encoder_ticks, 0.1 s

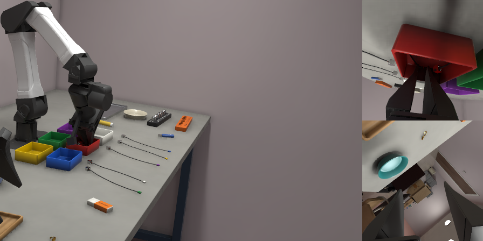R joints -39 -44 150 30 44 -3, 285 -328 113, 83 25 -50, 2 88 48, 75. L joints 17 -13 142 54 126 97, 255 306 18, 14 56 -81, -98 20 -4, 15. Camera 604 -1033 487, -5 97 -26, 99 8 12
1600,1549,3760,2385,2547,2013,75,2242,1895,3664,2657,3476,3153,15

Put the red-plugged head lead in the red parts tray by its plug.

1600,1549,3760,2385,2547,2013,75,2242,1890,3660,2670,3475,3153,15
